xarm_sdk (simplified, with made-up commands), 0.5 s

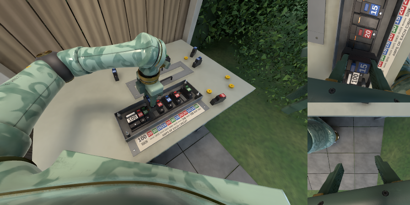R 391 -401 213, 0 0 -100, 80 -60 0, 66. L 391 68 130, -1 2 -100, -76 -65 -1, 43. Base. Head 9 56. Camera 141 11 490, 55 9 -83, 15 -99 0
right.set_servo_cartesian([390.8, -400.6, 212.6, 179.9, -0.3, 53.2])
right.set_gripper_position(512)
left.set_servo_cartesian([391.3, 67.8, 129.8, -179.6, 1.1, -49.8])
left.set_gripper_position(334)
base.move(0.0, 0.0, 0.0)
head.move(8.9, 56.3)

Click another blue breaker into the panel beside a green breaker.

right.set_servo_cartesian([390.8, -400.5, 212.6, 179.9, -0.3, 53.2])
left.set_servo_cartesian([388.8, 69.2, 97.0, -179.6, 1.1, -49.7])
left.set_gripper_position(236)
base.move(0.0, 0.1, 0.0)
head.move(8.7, 56.3)
